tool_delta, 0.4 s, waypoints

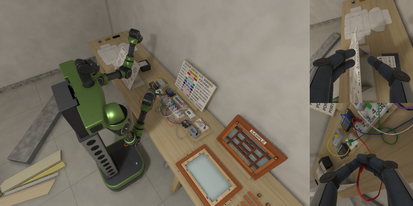R -2 1139 985, 21 81 54, -7 57 -82, 0, tips 0 -9 145, 12 -1 143, -12 13 146. L -211 946 1500, -45 71 54, 88 27 38, 23, tips 0 20 146, 12 -20 147, -12 -19 147. Base. Camera 1360, 0 79 62, 100 0 0

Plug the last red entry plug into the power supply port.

R505500504500499500500t500507497i500500500m500484493 L499506500501500500501t500500500i500500500m500500500 B575473500
